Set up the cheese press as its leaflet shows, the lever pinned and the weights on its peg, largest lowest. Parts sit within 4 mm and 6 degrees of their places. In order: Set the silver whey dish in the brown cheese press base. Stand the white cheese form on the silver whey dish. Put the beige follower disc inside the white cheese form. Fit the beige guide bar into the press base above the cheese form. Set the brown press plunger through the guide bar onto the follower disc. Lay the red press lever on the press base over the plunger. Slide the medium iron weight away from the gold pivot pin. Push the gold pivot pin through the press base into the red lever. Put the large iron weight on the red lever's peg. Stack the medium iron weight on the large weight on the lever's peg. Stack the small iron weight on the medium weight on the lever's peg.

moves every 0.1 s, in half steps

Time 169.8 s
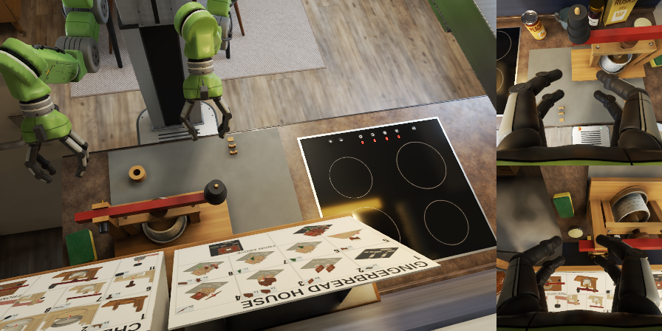C566 R412693326513581443597500523050t518467647i518533647m482533647r482467646e403697415 L494691354511577437401504488050t519533646i518467646m482467646r482533647e496699446

hold
hold
hold
hold
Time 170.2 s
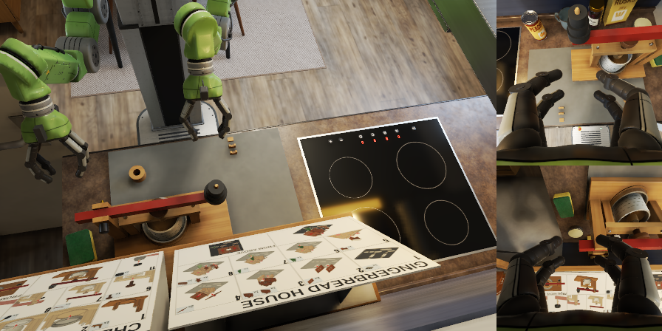C566 R412693326513581443597500523050t518467647i518533647m482533647r482467646e403697415 L494691354511577437401504488050t519533646i518467646m482467646r482533647e496699446

hold
hold
hold
hold
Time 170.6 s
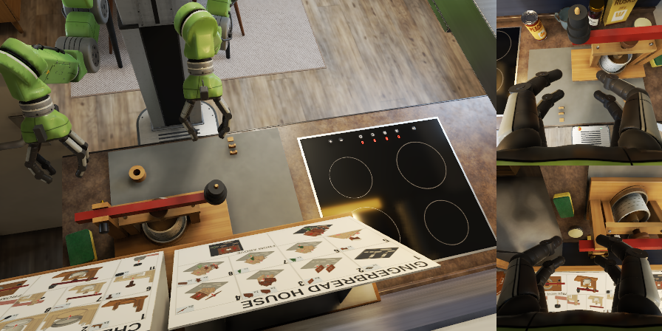C566 R412693326513581443597500523050t518467647i518533647m482533647r482467646e403697415 L494691354511577437401504488050t519533646i518467646m482467646r482533647e496699446

done
